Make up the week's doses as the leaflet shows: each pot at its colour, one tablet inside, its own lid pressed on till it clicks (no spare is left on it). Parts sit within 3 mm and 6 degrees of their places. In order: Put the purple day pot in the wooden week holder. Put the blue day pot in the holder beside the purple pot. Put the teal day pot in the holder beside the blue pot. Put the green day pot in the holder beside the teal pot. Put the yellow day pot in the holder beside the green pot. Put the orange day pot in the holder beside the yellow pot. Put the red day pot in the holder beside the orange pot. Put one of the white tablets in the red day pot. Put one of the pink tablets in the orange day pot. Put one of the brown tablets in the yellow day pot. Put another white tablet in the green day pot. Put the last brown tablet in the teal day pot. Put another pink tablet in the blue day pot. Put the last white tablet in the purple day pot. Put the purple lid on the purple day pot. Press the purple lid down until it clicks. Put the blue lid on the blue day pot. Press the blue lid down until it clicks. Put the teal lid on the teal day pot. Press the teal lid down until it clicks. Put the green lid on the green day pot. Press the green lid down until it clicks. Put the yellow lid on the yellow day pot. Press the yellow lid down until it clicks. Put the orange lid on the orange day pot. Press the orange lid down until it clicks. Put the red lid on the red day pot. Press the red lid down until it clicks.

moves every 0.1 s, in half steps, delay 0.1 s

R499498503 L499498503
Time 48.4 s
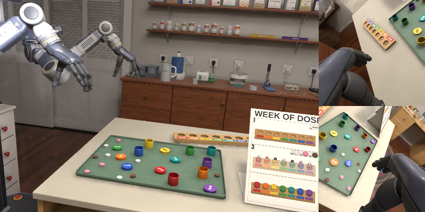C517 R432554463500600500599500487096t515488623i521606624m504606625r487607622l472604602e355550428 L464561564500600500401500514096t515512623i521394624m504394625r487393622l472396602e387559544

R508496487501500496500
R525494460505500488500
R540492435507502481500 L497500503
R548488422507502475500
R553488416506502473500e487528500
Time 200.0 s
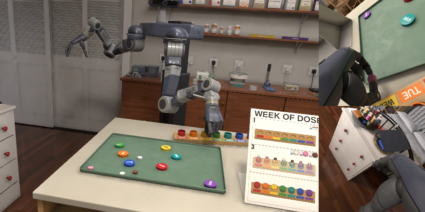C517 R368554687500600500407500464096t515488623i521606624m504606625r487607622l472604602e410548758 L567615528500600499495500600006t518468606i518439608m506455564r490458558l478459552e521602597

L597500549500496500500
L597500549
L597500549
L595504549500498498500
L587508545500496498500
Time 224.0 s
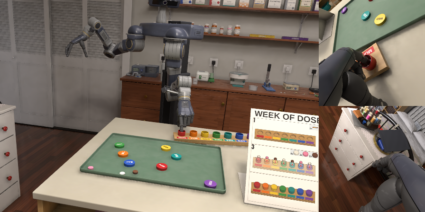C517 R368554687500600500407500464096t515488623i521606624m504606625r487607622l472604602e410548757 L534620557500600505491495600060t515504625i515402626m506456574r490460566l478461559e527598651

Li500501499
L502500502
L502486500i501501500
L502468500i501501500
L502460498
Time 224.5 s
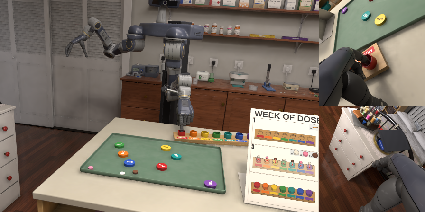C517 R368554687500600500407500464096t515488623i521606624m504606625r487607622l472604602e410548757 L533617558499600505491495600059t515504625i515403625m506456574r490460566l478461559e527599650

L502464498
L500478500i499499501
hold
hold
Li500501500
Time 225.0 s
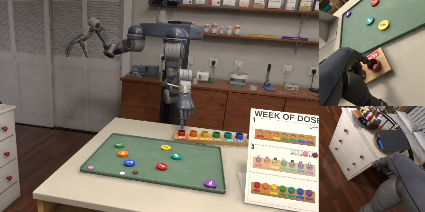C517 R368554687500600500407500464096t515488623i521606624m504606625r487607622l472604602e410548757 L533612558500600505492495599059t515504625i515403626m506456574r490460566l478461559e526600645

hold
hold
L504500499
L505500497
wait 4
L504504501
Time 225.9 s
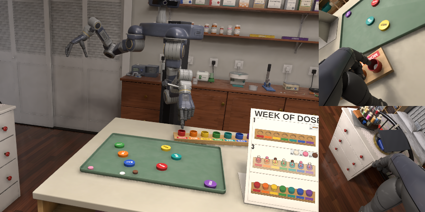C517 R368554687500600500407500464096t515488623i521606624m504606625r487607622l472604602e410548757 L534612557500600505491495599059t515504625i515403626m506456574r490460566l478461559e525601644

L504512503
L502520502
L502528500
L502532500
L502528500
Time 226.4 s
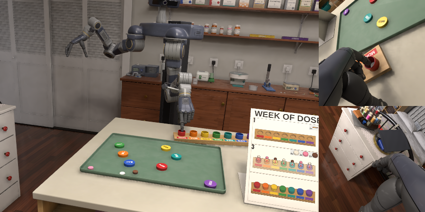C517 R368554687500600500407500464096t515488623i521606624m504606625r487607622l472604602e410548757 L534618557499600505492495599059t515504625i515403626m506456574r490460566l478461559e527599650

L502520500
L502512500
hold
L502504498
L503504496
